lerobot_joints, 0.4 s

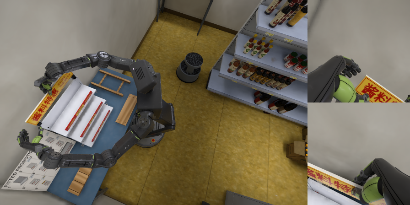R joints 114 -2 -79 41 72 -82 71, 654 32 571, 13 34 -93, 93 -36 0, 2, tips 15 31 125, 24 47 125, 6 47 125, -11 43 56, -22 42 51. L joints 70 41 -21 70 87 -57 46, 664 270 587, 29 -92 -25, -96 -27 -13, 56, tips 15 -11 124, 21 -82 125, 4 -82 125, -12 -83 121, -27 -85 109. Torso joints 452. Base. Camera 69 458 1394, -8 -40 -91, -100 4 8
{"right_j1.pos": 114.4, "right_j2.pos": -1.7, "right_j3.pos": -79.3, "right_j4.pos": 41.1, "right_j5.pos": 72.2, "right_j6.pos": -81.8, "right_j7.pos": 71.3, "right_grip.pos": 2, "right_thumb_x.pos": 14.8, "right_thumb_y.pos": 30.7, "right_thumb_z.pos": 124.7, "right_index_x.pos": 23.8, "right_index_y.pos": 47.1, "right_index_z.pos": 124.7, "right_middle_x.pos": 5.8, "right_middle_y.pos": 47.3, "right_middle_z.pos": 124.6, "right_ring_x.pos": -10.5, "right_ring_y.pos": 43.2, "right_ring_z.pos": 55.7, "right_little_x.pos": -21.8, "right_little_y.pos": 41.7, "right_little_z.pos": 51.1, "left_j1.pos": 70.4, "left_j2.pos": 40.8, "left_j3.pos": -21.0, "left_j4.pos": 69.9, "left_j5.pos": 86.9, "left_j6.pos": -57.2, "left_j7.pos": 46.2, "left_grip.pos": 58, "left_thumb_x.pos": 14.8, "left_thumb_y.pos": -11.0, "left_thumb_z.pos": 124.1, "left_index_x.pos": 20.9, "left_index_y.pos": -82.2, "left_index_z.pos": 125.5, "left_middle_x.pos": 3.9, "left_middle_y.pos": -82.1, "left_middle_z.pos": 125.4, "left_ring_x.pos": -12.3, "left_ring_y.pos": -82.8, "left_ring_z.pos": 121.2, "left_little_x.pos": -27.2, "left_little_y.pos": -84.7, "left_little_z.pos": 108.9, "t1.pos": 451.6, "forward.pos": 0.0, "left.pos": 0.0, "turn_left.pos": 0.0}

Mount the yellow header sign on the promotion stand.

{"right_j1.pos": 114.5, "right_j2.pos": -2.5, "right_j3.pos": -79.8, "right_j4.pos": 40.8, "right_j5.pos": 71.9, "right_j6.pos": -82.4, "right_j7.pos": 72.0, "right_grip.pos": 0, "right_thumb_x.pos": 22.5, "right_thumb_y.pos": 68.6, "right_thumb_z.pos": 107.4, "right_index_x.pos": 17.3, "right_index_y.pos": 30.3, "right_index_z.pos": 116.0, "right_middle_x.pos": 4.1, "right_middle_y.pos": 29.6, "right_middle_z.pos": 112.5, "right_ring_x.pos": -10.7, "right_ring_y.pos": 43.4, "right_ring_z.pos": 55.3, "right_little_x.pos": -21.3, "right_little_y.pos": 41.5, "right_little_z.pos": 51.3, "left_j1.pos": 70.4, "left_j2.pos": 40.7, "left_j3.pos": -21.0, "left_j4.pos": 69.7, "left_j5.pos": 86.9, "left_j6.pos": -57.3, "left_j7.pos": 46.0, "left_grip.pos": 58, "left_thumb_x.pos": 14.9, "left_thumb_y.pos": -11.0, "left_thumb_z.pos": 124.1, "left_index_x.pos": 20.9, "left_index_y.pos": -82.3, "left_index_z.pos": 125.5, "left_middle_x.pos": 4.0, "left_middle_y.pos": -82.2, "left_middle_z.pos": 125.4, "left_ring_x.pos": -12.2, "left_ring_y.pos": -82.9, "left_ring_z.pos": 121.3, "left_little_x.pos": -27.1, "left_little_y.pos": -84.7, "left_little_z.pos": 108.9, "t1.pos": 451.5, "forward.pos": 0.0, "left.pos": 0.2, "turn_left.pos": 0.0}
